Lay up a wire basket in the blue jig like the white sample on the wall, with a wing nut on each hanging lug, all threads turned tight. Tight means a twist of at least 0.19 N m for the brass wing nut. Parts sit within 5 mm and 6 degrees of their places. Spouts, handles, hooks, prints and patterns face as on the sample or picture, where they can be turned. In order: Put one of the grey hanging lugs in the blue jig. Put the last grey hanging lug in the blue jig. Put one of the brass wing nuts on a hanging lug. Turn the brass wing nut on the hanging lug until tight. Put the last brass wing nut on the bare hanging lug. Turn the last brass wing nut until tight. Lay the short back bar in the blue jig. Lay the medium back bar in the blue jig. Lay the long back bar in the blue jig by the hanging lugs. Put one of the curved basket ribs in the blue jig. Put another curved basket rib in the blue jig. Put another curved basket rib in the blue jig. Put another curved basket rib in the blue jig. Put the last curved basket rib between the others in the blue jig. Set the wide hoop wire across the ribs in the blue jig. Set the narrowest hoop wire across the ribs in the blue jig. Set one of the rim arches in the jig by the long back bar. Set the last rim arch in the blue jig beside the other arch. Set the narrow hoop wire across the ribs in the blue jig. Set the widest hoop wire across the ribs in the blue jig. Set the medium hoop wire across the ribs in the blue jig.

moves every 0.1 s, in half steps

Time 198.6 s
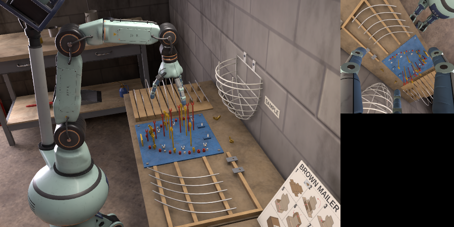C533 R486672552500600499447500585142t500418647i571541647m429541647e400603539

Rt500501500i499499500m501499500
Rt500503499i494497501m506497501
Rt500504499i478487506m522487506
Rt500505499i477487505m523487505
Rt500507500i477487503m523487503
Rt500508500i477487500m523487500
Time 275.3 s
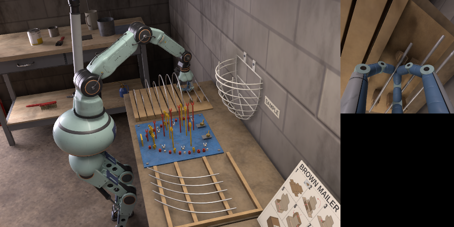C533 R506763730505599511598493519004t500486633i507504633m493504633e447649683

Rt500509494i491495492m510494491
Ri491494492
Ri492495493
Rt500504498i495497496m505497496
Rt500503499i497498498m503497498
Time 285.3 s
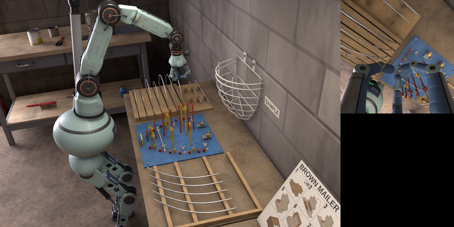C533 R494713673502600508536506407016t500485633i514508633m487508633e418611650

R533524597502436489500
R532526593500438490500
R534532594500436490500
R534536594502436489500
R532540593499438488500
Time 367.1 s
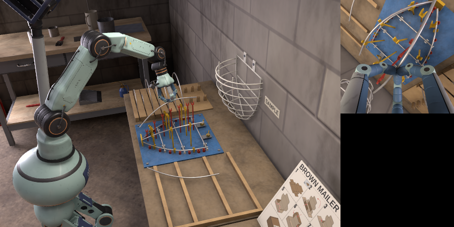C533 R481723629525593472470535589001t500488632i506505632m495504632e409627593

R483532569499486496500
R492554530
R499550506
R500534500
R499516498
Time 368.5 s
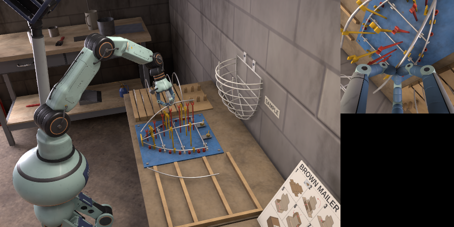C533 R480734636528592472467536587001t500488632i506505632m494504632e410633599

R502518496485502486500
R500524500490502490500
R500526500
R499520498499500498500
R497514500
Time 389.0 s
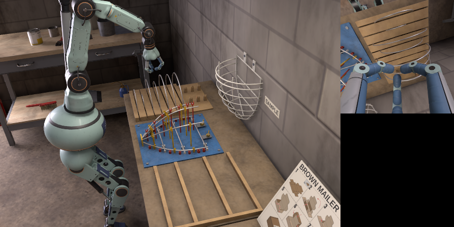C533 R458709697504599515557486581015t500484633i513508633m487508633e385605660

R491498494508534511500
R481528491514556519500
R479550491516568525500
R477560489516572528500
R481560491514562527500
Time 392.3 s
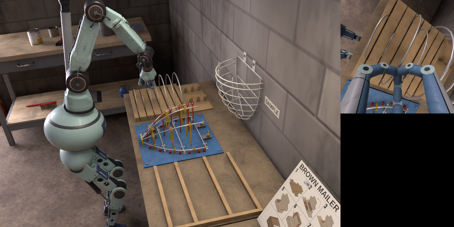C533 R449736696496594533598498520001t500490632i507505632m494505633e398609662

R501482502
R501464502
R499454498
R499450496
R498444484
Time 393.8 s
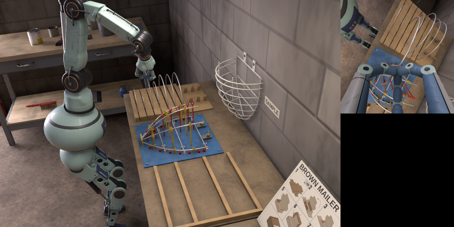C533 R453698649498593538598494520001t500491632i507505632m494505633e381603653

R548490389502498499500
R553498393502500499500
R558508396502500499500
R566520400502500499500
R568530406500500497500
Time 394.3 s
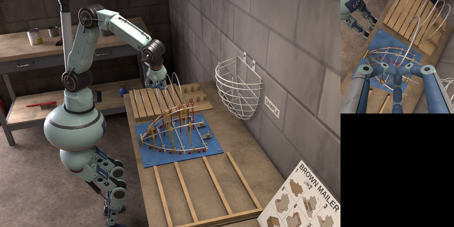C533 R469698618498592540598493521001t500491632i507505632m494505633e400611639

R566544418500500497500
R565562426502500496500
R555580443
R544592458
R528586477
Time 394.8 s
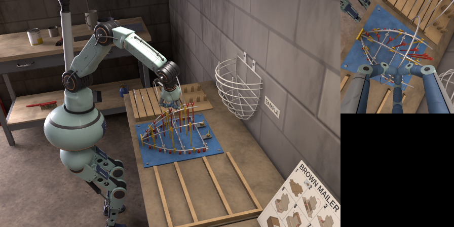C533 R483717601499591541597491521001t500491632i507505632m494505633e418627623

R513570493
R503550500
R500532500500500500500
hold
R500506500
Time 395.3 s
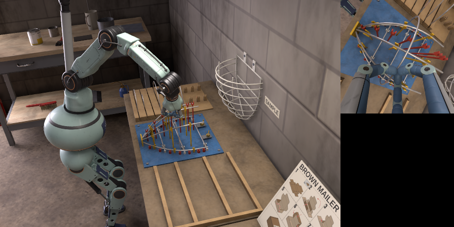C533 R484727601499591541597491521001t500491632i507505632m494505633e422632621

hold
hold
hold
R504506502494502502500
R506514505491504504500
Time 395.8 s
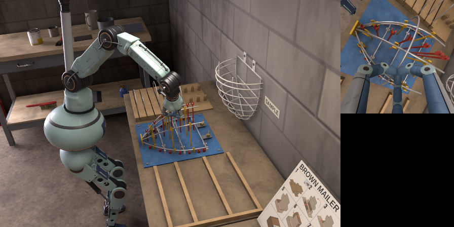C533 R484728601499592539598493520001t500491632i507505632m494505633e422632621

R504522505494504505500
R501528502
R500526500
R502518499
R500510500
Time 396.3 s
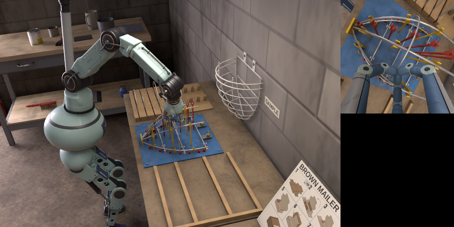C533 R485734601498593537598495519001t500491632i507505632m494505633e424634621

Rt500505498i495496496m505496496
R500500500
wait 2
Rt500502498i498497497m502497497
Rt500498500i502500499m497500499
Rt500495500i506502500m494502500
Rt500494500m493503500
Rt500495501i505502501
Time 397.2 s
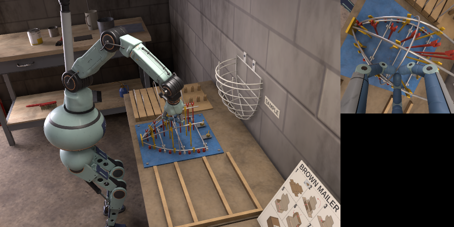C533 R485734601498593537598495519009t500487632i511506632m489506632e424634621

Rt500498500m498501500
hold
Rt500501500
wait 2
R501480494t500499500m499500500
R498458494500502500500
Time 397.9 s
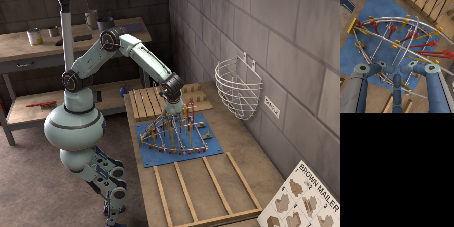C533 R485731601498593537598495519014t500485633i513508633m487507632e424633621

R488452514499518508500
R476458542498538518500
R468472565498554524500
R462488577497564527500
R460498581498568528500
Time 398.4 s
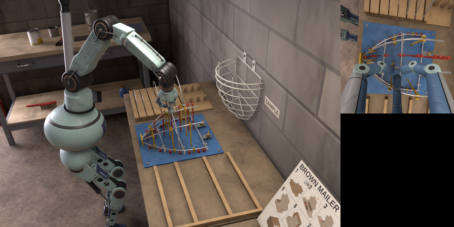C533 R478724613497593536598511481015t500484633i513508633m486508632e416623630

R460502578498568528500
R460506578497568530500
R459508579497568530500
R460508578497568527500
R459510579497568527500
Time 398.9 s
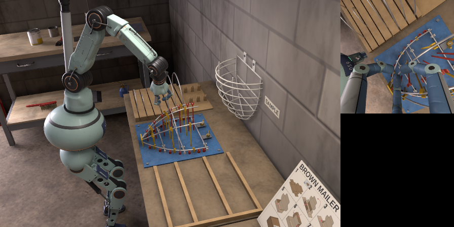C533 R466726637496593535555532423015t500484633i513508633m486508632e407614642

R459512579497568530500
R461512580497568530500
R461514580497568527500
R460516581496568525500
R460516578494568526500
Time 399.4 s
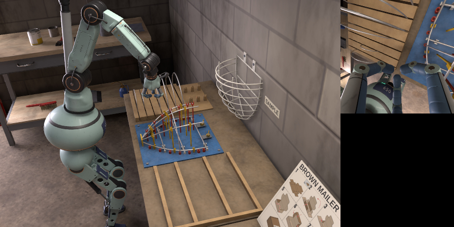C533 R455730659495594534489534407015t500484633i513507633m486508632e400610650

R459518579496570528500
R461518580497568527500
R461520580497568527500
R462522577496568525500
R462524577496566525500
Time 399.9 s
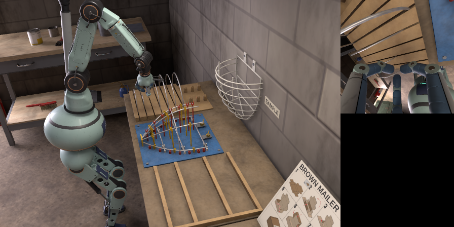C533 R445735681494594534428520433015t500484633i513507633m486508632e396608657

R460528578496566525500
R462534577494566526500
R468536565496558522500
R476538552497546517500
R483540532498528511500
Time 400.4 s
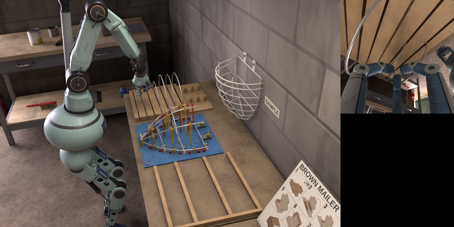C533 R436744698493594533403501475015t500484633i513508633m486508632e400610664

R494538512
R498522501500502500500
R500506500
hold
hold
hold
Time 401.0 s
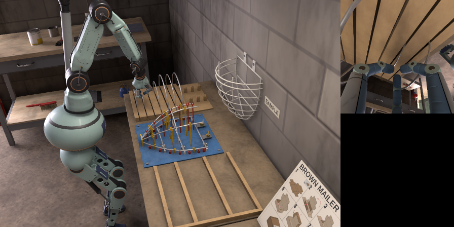C533 R435749699493594533402500480015t500484633i513507633m486508632e404613666

R501516504501502502500
R500534510
R498536511501500502500
R497528510
R499514506
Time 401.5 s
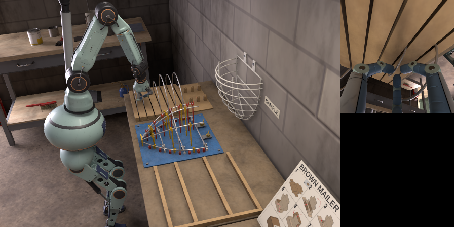C533 R435756701492594534402498480015t500484633i513507633m486508632e410617668

R500504503
hold
hold
Rt500505500i495497500m504498500
hold
Rt500505500i495497500m504498500
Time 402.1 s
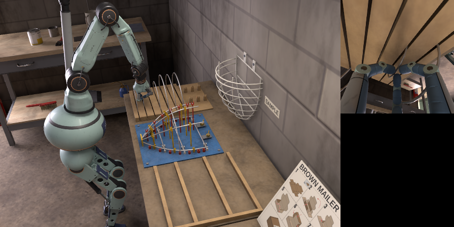C533 R435756702492594534402499480011t500487633i511506633m488507633e411617669

Rt500505500i495497499m504498500
Rt500499500i500500499m504498500
Rt500501499i498498498m502499499
Rt500505496i494496495m505497495
Rt500508494i490494492m508495492
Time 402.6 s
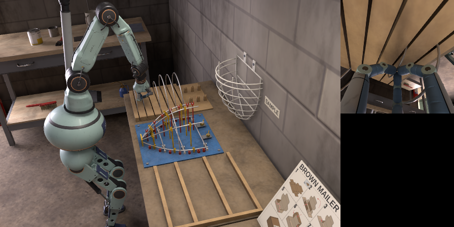C533 R435756702492594534402499480004t500489633i508505632m492505632e411617669

Rt500508494i490494492m508495493
Rt500506496i493495495m506496495
Rt500503499i497497498m503497498
Rm502498498
hold
R500498500
R500482500
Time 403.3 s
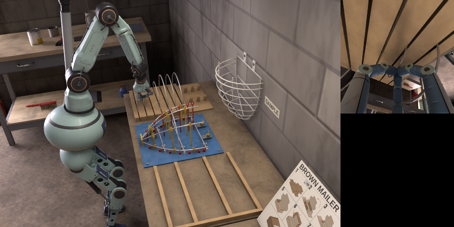C533 R435756702492594534402499480001t500491632i506505632m493505631e410617669

R500464500
R501452494
R501448484
R506444454
R511444420500500503500
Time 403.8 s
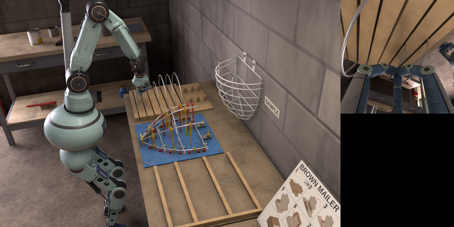C533 R436744697492594534402499480001t500491632i506505632m493505631e399610663

R515450398501500504500
R516458389
R516462382500498503500
R516466382498498504500
R516470379498500504500
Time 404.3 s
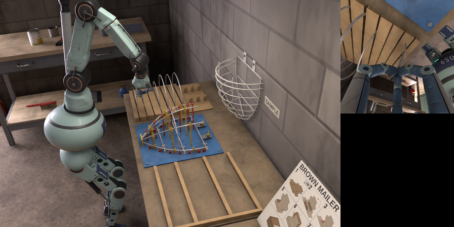C533 R439732667490593535402496480001t500491632i506505632m493505631e392606654

R515476381498500504500
R515480381499498506500
R516486379
R517492377
R518500378500500503500
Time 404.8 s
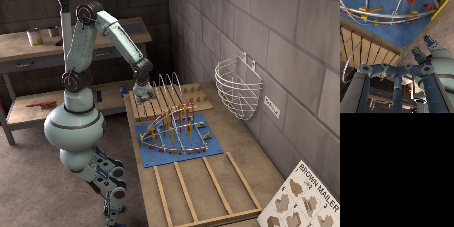C533 R443726635487593535402494480001t500491632i506505632m493505631e397609644

R518510378498498504500
R516524379498498504500
R514548393
R513570412500500503500
R509576444
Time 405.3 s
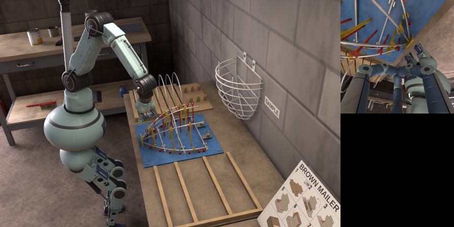C533 R447735606483592535403490480001t500491632i506505632m493505631e410619627

R504572475
R501554494
R500536500
R500518500
hold
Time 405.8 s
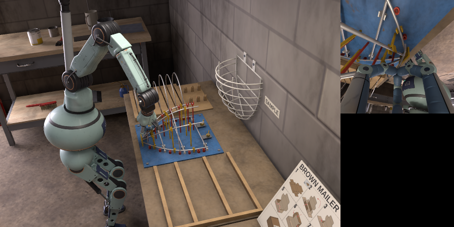C533 R447748602483592535403490480001t500491632i506505632m493505631e416626621

hold
hold
hold
R503508500495498494500
R506516501493498487500
R503522500
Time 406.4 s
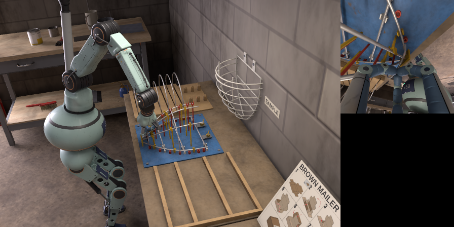C533 R448750602487594532402494479001t500491632i506505632m493505631e415625622

R502526499
R500526500
R500520500
hold
R500502500
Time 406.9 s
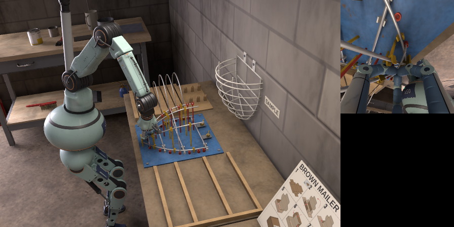C533 R448755602488594532402495479001t500491632i506505632m493505631e417628620

R500502500
hold
Rt500502499
Rt500501500i500498499m501499499
Rt500497500i504501500m497500500
Rt500495501i507502501m495502501
Rt500495501i507502501m495502501
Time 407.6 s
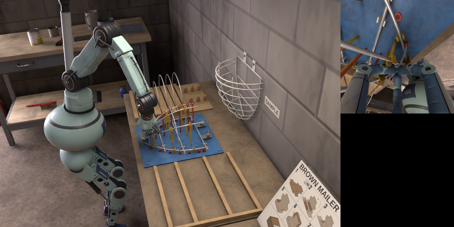C533 R448755602488594532402495479006t500488632i509506632m491506631e417628620

Ri505502501
Ri502501500
hold
hold
R501480494t500499500i501501500m499501500
R504456492
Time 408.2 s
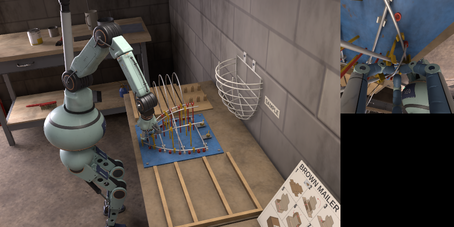C533 R448754602488594532402495479014t500485633i513507632m487508632e417627620

R507434507500490497500
R512422526500478493500
R520426548502464486500
R525436566504450482500
R530446575504440482500
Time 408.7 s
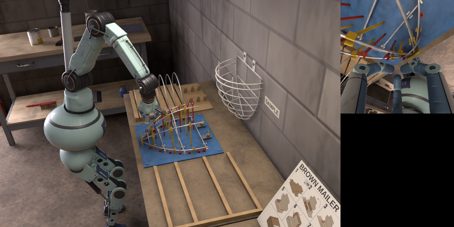C533 R452735611489595530411504454016t500484633i514508632m487508632e409617632

R531456577504438482500
R533464580506438481500
R533466583506436478500
R531470581505436479500
R533474583505434479500
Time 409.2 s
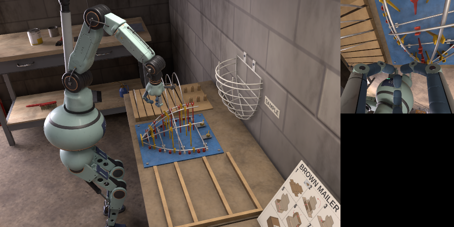C533 R461725632490596526455519413016t500484633i514508632m487508632e404613644

R534478581506434481500
R534480581504434482500
R533480583503436480500
R534482584503434480500
R534484584504432482500
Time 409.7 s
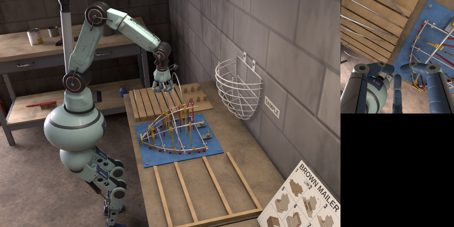C533 R471719655491597523519524405016t500484633i514508632m487508632e404612652

R535486583504434482500
R534488584504434482500
R534490584503434483500
R534492584503434483500
R535492586503432483500
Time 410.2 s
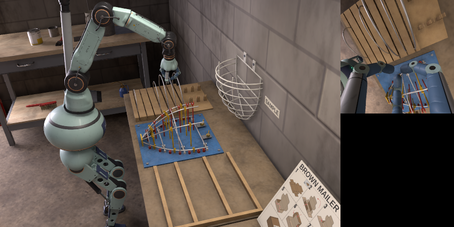C533 R481716678493598520576518437016t500484633i514508632m487508632e409614659

R533494583501432484500
R534498584501432484500
R534502584501432484500
R534508584501434484500
R530516575502440486500
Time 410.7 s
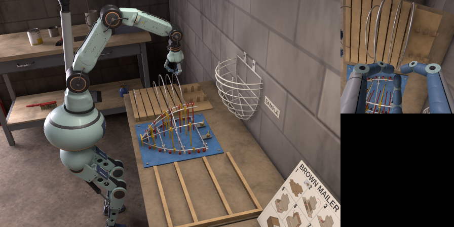C533 R489715698495599516599507490016t500484633i514508632m487508632e416621668

R523522560502454489500
R515528534501472494500
R504532512
R500522500502498499500
hold
